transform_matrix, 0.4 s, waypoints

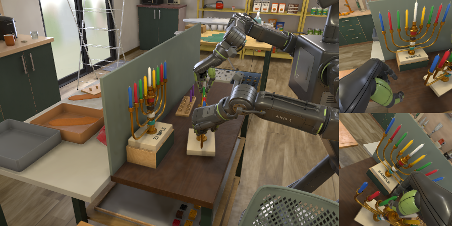R 506 114 1122, -2 -2 -100, 100 0 -2, 1, tips 16 34 124, 16 55 126, 7 45 63, -10 43 56, -22 42 51. L 504 328 1071, -9 -50 -86, -99 17 0, 20, tips 15 -23 124, 15 -71 126, 7 -43 74, -10 -40 66, -22 -39 60. Base. Camera 570 1166 1542, 6 -89 -45, -100 -6 0
right matrix: 0.002 1.000 -0.015 0.506 1.000 -0.003 -0.018 0.114 -0.018 -0.015 -1.000 1.122; gripper: 0.001; thumb: 0.016 0.034 0.124; index: 0.016 0.055 0.126; middle: 0.007 0.045 0.063; ring: -0.010 0.043 0.056; little: -0.022 0.042 0.051
left matrix: -0.147 -0.985 -0.089 0.504 -0.850 0.171 -0.497 0.328 0.505 0.002 -0.863 1.071; gripper: 0.020; thumb: 0.015 -0.023 0.124; index: 0.015 -0.071 0.126; middle: 0.007 -0.043 0.074; ring: -0.010 -0.040 0.066; little: -0.022 -0.039 0.060
base: 0.000 0.000 0.000

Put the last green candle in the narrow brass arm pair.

right matrix: 0.002 1.000 -0.003 0.506 1.000 -0.002 -0.018 0.113 -0.018 -0.003 -1.000 1.120; gripper: 0.000; thumb: 0.017 0.046 0.121; index: 0.018 0.041 0.121; ring: -0.011 0.042 0.056; little: -0.021 0.042 0.051
left gripper: 0.019; index: 0.015 -0.071 0.125; middle: 0.007 -0.044 0.074; ring: -0.010 -0.040 0.065; little: -0.021 -0.039 0.060
